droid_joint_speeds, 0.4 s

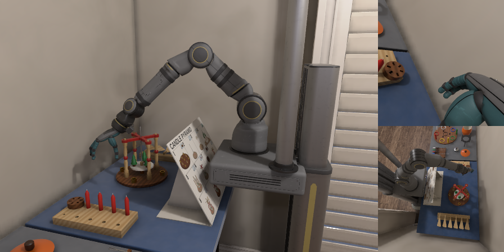R joints -7 39 7 96 31 8 -43, 584 160 160, 5 2 -100, 90 42 6, 72, tips 13 -3 104, 20 81 105, 6 81 105. Torso joints 588. Base. Camera -5 1032 537, 27 -93 -25, -96 -28 0

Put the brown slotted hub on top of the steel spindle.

[-0.51, 0.82, -0.25, -1.13, 0.00, 0.53, -0.13, 0.11, 0.000, 0.000, 0.000, 0.000, 0.000, 0.000, 0.000, 0.000, 0.000, 0.000, 0.000, 0.000, 0.000]
